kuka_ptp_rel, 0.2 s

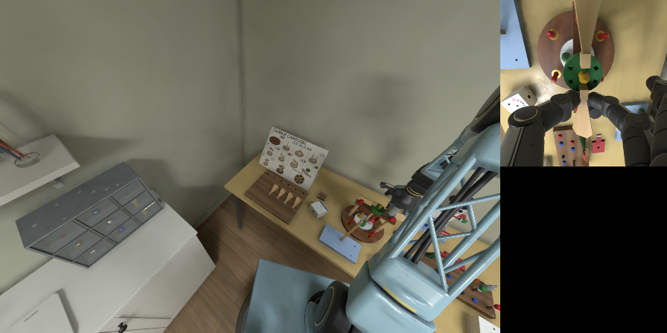R joints 23 32 -12 115 13 28 -16, 577 -333 1014, 9 -6 -99, 88 -46 11, 7, tips 0 -16 176, 30 95 176, 0 14 178, -30 98 176. Torso joints 608. Base. Camera 17 223 1758, 66 17 -73, 25 -97 0

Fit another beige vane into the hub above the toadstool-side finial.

GRIP(0.0)
SET_thumb({thumb_x 0.0, thumb_y -3.7, thumb_z 1.6})
SET_middle({middle_x 0.0, middle_y 6.1, middle_z 2.1})
